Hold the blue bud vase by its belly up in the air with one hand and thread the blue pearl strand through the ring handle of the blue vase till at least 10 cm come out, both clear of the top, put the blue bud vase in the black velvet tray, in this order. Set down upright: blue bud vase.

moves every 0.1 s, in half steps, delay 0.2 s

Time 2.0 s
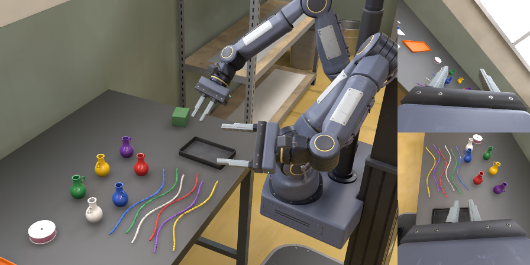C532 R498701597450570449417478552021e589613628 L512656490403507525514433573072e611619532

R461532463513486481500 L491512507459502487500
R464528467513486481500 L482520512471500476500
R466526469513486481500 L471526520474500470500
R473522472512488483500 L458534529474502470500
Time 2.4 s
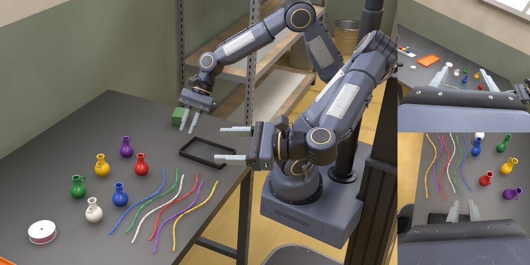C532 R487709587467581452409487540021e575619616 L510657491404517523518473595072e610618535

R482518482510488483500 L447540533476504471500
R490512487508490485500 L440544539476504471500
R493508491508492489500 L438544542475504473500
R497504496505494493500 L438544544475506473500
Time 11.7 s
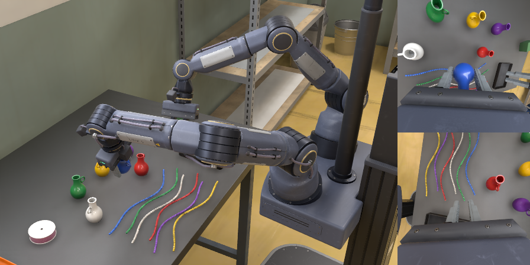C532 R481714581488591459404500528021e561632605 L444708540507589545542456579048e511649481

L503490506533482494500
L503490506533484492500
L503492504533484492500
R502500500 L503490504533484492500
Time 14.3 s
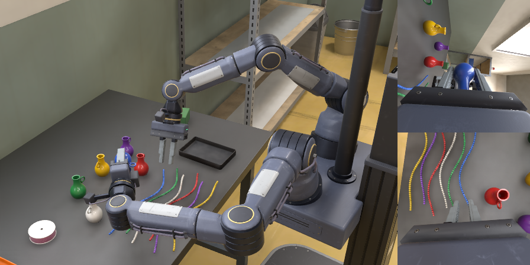C532 R473728571488591459404500528021e552645600 L445702542489498599492400497048e525693458

R496532481 L504496501
R499524492
R502520498
R504510501
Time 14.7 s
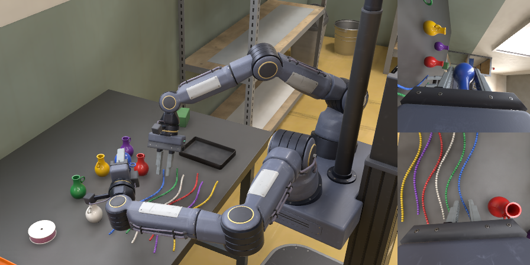C532 R470735565488591459404500528021e549651597 L445702542489498599492400497048e525692458

hold
hold
R504500501500500500479
hold
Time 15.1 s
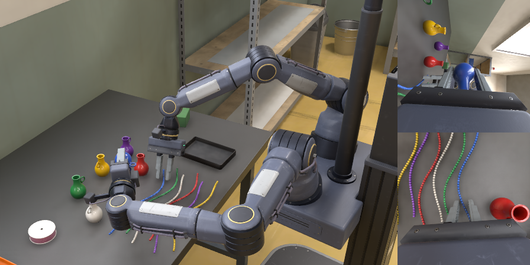C532 R470738565488590459404500528021e549652597 L445701542489498599492400497048e525692458

hold
hold
hold
hold
hold
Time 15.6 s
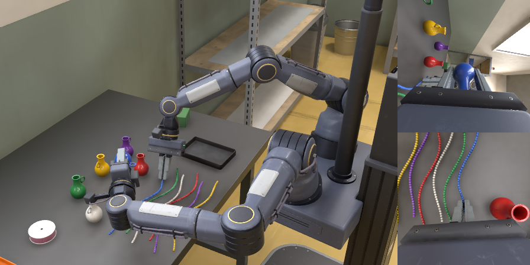C532 R470738565488590459404500528005e549652597 L445701542489498599492400497048e525692458

hold
R502488500e501500490
R504476501 Le498512502
R504450501
R505432507500504502500
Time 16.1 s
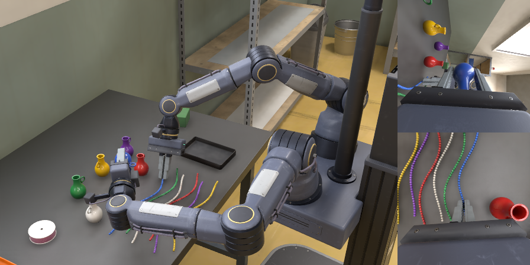C532 R470737565488590459404500528005e549652596 L445701542489498599492400497048e525692458

R512414520498514502500
R522406535496524503500
R528404546493530505500
R532412551493534505500
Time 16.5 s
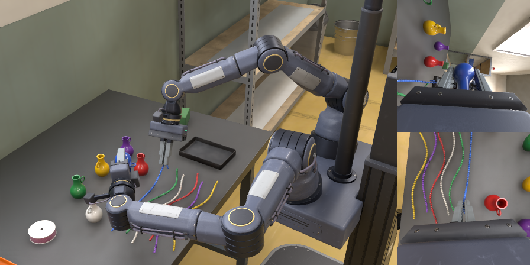C532 R472722568485590459406500534005e553644596 L445702542489498599492400497048e525694458

R531412553494536503500
R533412555494536503500
R531412555493534505500
R531412553493534505500
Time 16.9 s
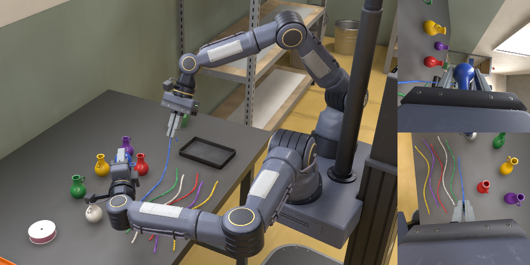C532 R478703578471587460418499557005e567627601 L445701542489498599492400497048e525694458

R533410555493536505500
R531412553493536505500e572464503
R525412542496528503500e559474500
R518414529496518501500e540482499 L504498503
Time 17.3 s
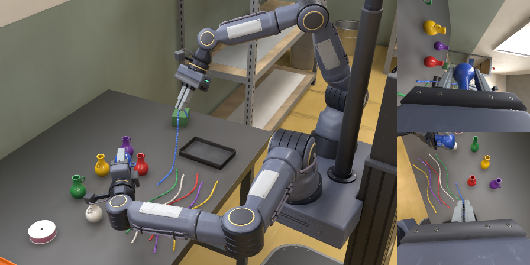C532 R484685590458583465435499576005e583615604 L445701542489498599492400497048e525694458

R510428515498508502500e522490501 L507498509
R503448504 L514502520
R502462500 L521504537
R502466500 L533506555
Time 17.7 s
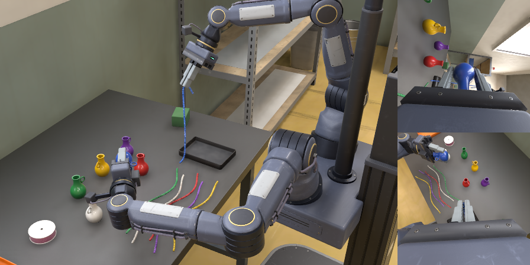C532 R487669595452582468444500583005e592611605 L445702543489498599492400497048e525694458

R504464501 L543508572
R502452500 L550510583
R502432500 L553510590
R502414500 L553512588
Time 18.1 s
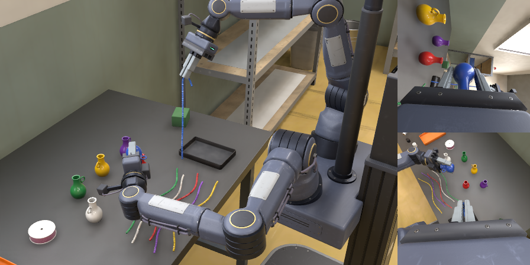C532 R487661595453582468444500583005e593610605 L452704556489498599492400497048e526695457

R504402501 L553512590
R504400501 L551510589
R502406500 L551510587
R502418500 L551510587
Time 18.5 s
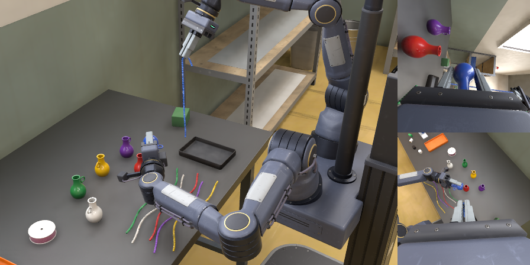C532 R487643595453582468444500583005e592611606 L463706574489498599492400497048e524698459

R502444500 L548506579
R502466500 L543500572
R504482499 L538496563
L533494557
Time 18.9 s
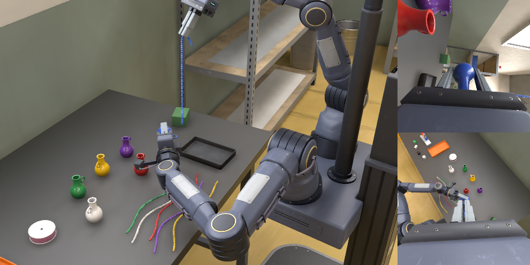C532 R487628595453582468444500583005e586613607 L473708592489498599492400497048e517703464

L527494540
L519494527
L509496511
L503498504
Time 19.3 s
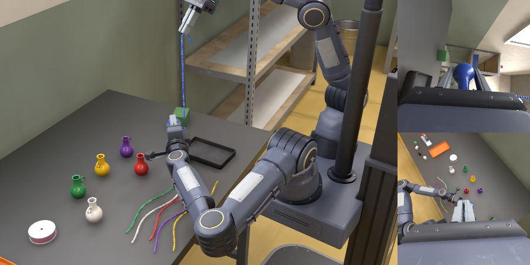C532 R487627595453582468444500583005e585614607 L478708602489498599492400497048e510706470

L502498500
hold
hold
hold
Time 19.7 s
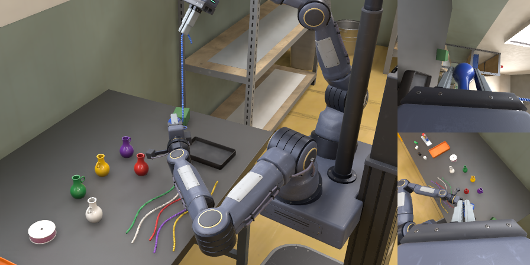C532 R487627595453582468444500583005e585614607 L479708603489498599492400497048e509706470

hold
hold
hold
hold
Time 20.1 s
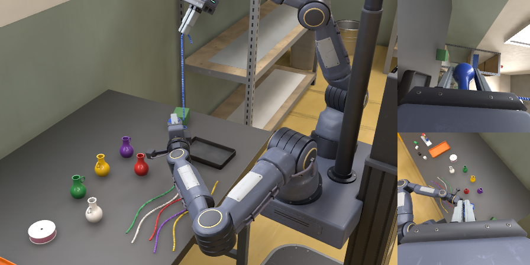C532 R487627595453582468444500583005e585614607 L479708603489498599492400497048e509706470

hold
hold
hold
hold
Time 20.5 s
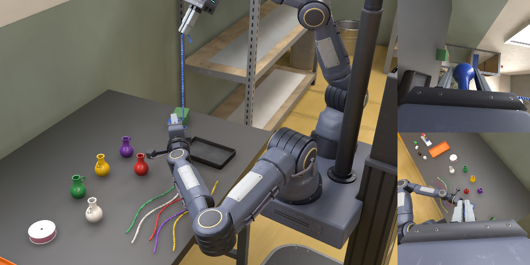C532 R487627595453582468444500583005e585614607 L479708603489498599492400497048e509706470

hold
hold
hold
hold
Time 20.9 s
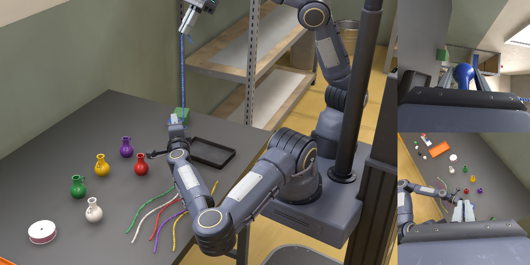C532 R487627595453582468444500583005e585614608 L479708603489498599492400497048e509706470

hold
hold
hold
hold
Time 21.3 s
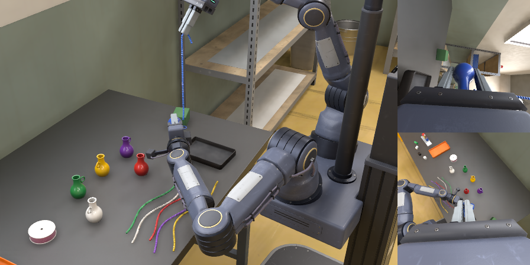C532 R487627595453582468444500583005e585614607 L479708603489498599492400497048e509706470

hold
hold
hold
hold
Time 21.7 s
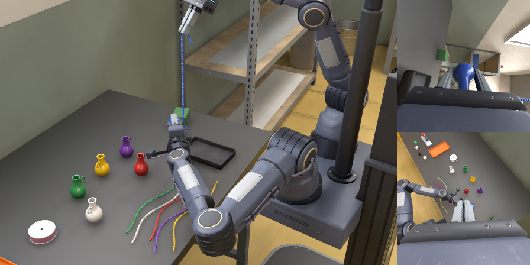C532 R487627595453582468444500583005e585614607 L479708603489498599492400497048e509706470

hold
hold
hold
hold
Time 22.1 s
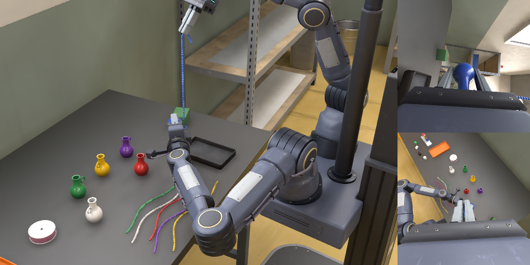C532 R487627595453582468444500583005e585614607 L479708603489498599492400497048e509706470

hold
hold
hold
hold
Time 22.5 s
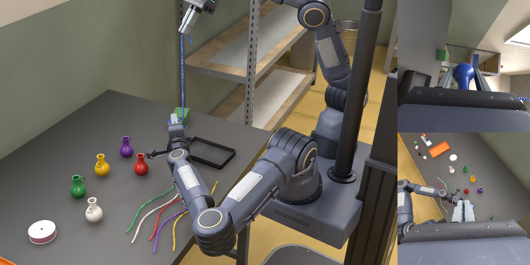C532 R487627595453582468444500583005e585614607 L479708603489498599492400497048e509706470

hold
hold
hold
hold
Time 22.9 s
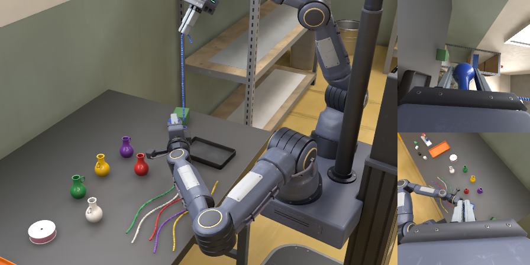C532 R487627595453582468444500583005e585614607 L479708603489498599492400497048e509706470

hold
hold
hold
hold
hold
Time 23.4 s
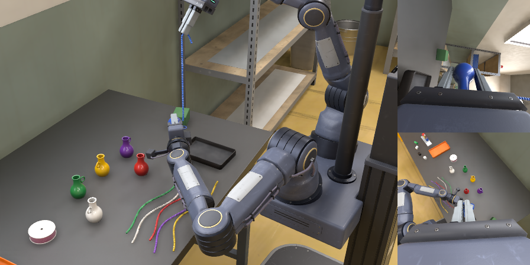C532 R487627595453582468444500583005e585614607 L479708603489498599492400497048e509706470

hold
hold
hold
hold
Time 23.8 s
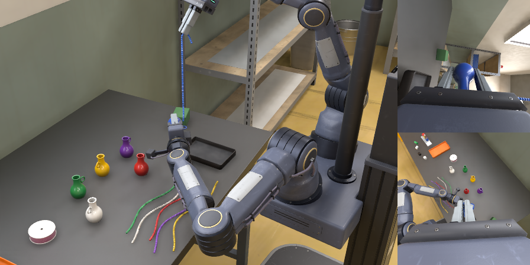C532 R487627595453582468444500583005e585614607 L479708603489498599492400497048e509706470

hold
hold
hold
hold
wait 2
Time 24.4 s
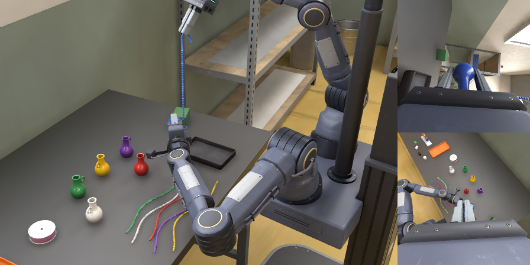C532 R487627595453582468444500583005e585614607 L479708603489498599492400497048e509706470

hold
L500492500
L498484498
L498476498
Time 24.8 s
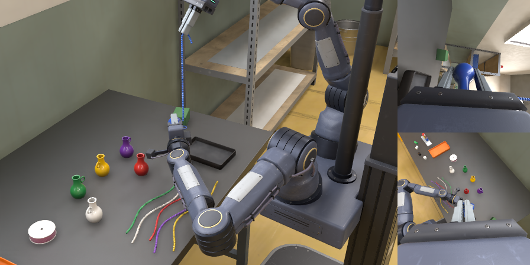C532 R487627595453582468444500583005e585614607 L479708603489498599492400497048e509706470

L500472498
L502472500
R504500501 L502474500
R504506501 L502472500502500500500
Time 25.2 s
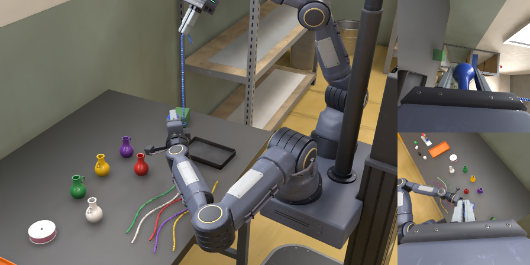C532 R487627595453582468444500583005e585614607 L478703603489498599492400497048e509702470

R504514501 L504468501
R504526501 L504460501
R502536500 L504452501
R502540500 L504448501
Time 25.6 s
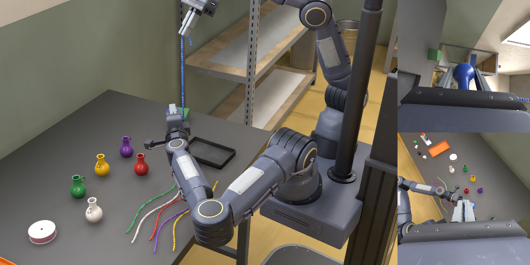C532 R487629595452582468444500583005e586613607 L478697603489498599492400497048e508698470

R504542501 L504448503
R504542501 L502448502
R504542501e511496489 L502452500
R504542501 L502464500
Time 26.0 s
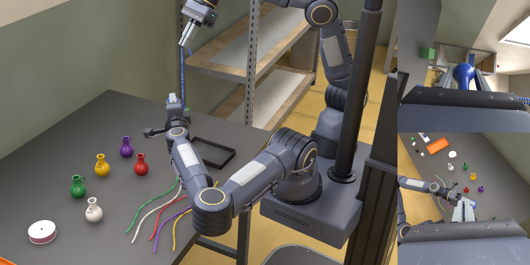C532 R487638595452582468444500583005e590612607 L478687603489498599492400497048e508689470

R508542503 L502474500
R521536511
R538530517 L504494501
R551528523
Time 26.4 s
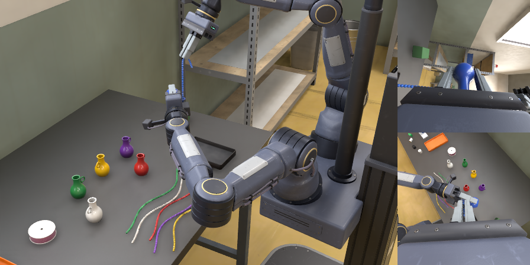C532 R488647595453582468444500583005e593610605 L478680603489498599492400497048e508683470

R557526524
R557524526
R555524525
R551532525
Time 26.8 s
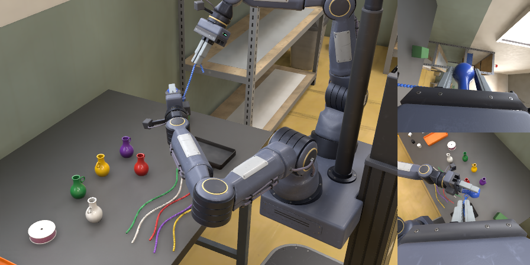C532 R498654600452582468444500583005e602607609 L478680603489497599492400497048e508682470

R546540520
R536548517
R527554512
R521560509
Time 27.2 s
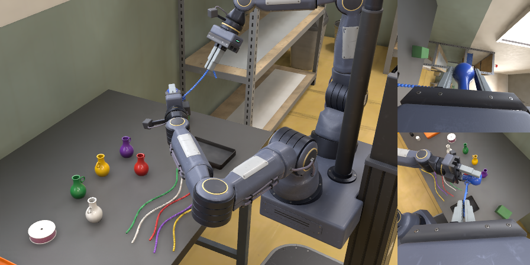C532 R507661604452582468444500583005e612605614 L478680603489498599492400497048e508682470

R519562509
R515560508
R511560506
R498560498
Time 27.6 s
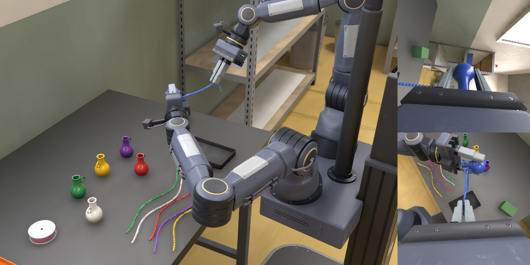C532 R511674606453582468444500583005e614605616 L478680603489498599492400497048e508682470

R487556492
R476552487
R470548484
R468542484
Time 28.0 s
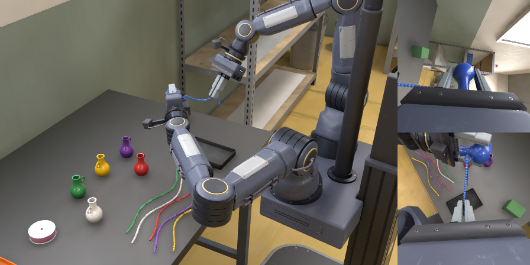C532 R509686605453582468444500583005e609605616 L478680603489498599492400497048e508682470

R472536484
R479526489e466512483
R489516492
R496506497
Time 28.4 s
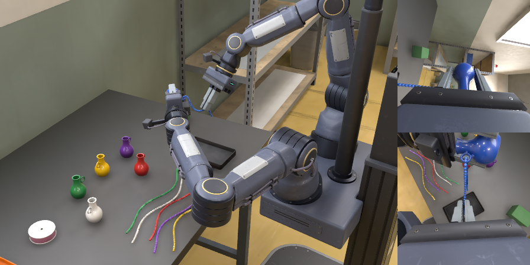C532 R503696602453582468444500583005e599608613 L478680603489498599492400497048e508682470

R500500500
R502498500
hold
hold
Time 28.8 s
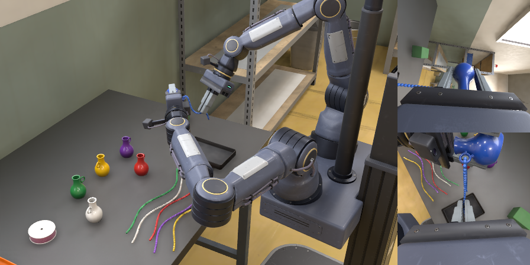C532 R501697601453582468444500583005e596609611 L478680603489498599492400497048e508682470

hold
hold
hold
hold
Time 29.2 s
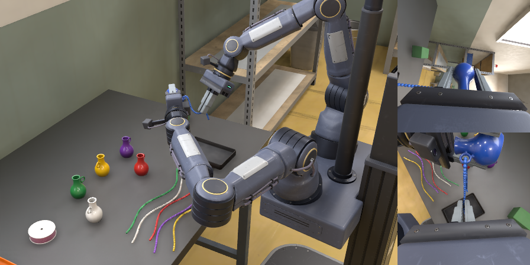C532 R501697601453582468444500583005e596609611 L478680603489498599492400497048e508682470

hold
hold
hold
hold
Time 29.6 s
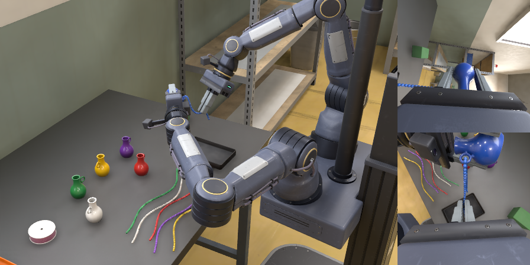C532 R501697601453582468444500583005e596609611 L478680603489498599492400497048e508682470

hold
hold
hold
R504498501500502500524
hold
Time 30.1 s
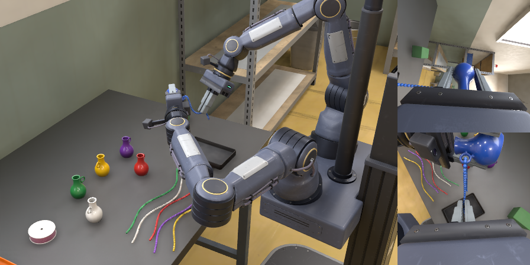C532 R501697601453582468444500583005e596609611 L478680603489498599492400497048e508682470

R502498500500500500500
hold
R502500500
hold
